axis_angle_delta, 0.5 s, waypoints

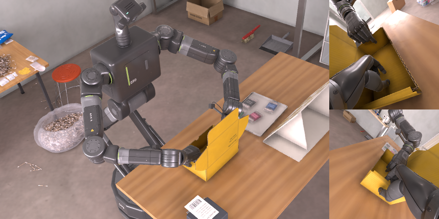R 492 -99 59, 0 19 -98, -10 98 19, 2, tips 17 32 123, 17 53 123, 6 45 60, -10 43 56, -22 42 51. L 503 52 18, 0 -1 -100, -9 100 -1, 10, tips 14 -29 125, 15 -64 126, 6 -44 74, -10 -40 66, -21 -39 60. Base. Camera 1311 -856 1381, -59 46 -66, 69 71 -11

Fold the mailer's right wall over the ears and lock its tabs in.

right position: -0.3 0.2 -1.4; rotation: 0.20 0.89 0.40 0.9; gripper: 0.1; thumb: -0.1 1.0 -0.2; index: 0.0 -0.3 -0.1; middle: 0.0 -0.1 0.4; ring: 0.0 0.0 0.0; little: 0.1 0.0 0.1
left position: -0.2 0.2 -0.7; rotation: -0.05 1.00 -0.07 0.5; gripper: 1.7; thumb: 0.3 0.7 0.1; index: 0.0 0.1 0.0; middle: 0.0 0.0 -0.1; ring: 0.0 0.0 0.0; little: 0.0 0.0 0.0
base: 0.0 0.0 0.0
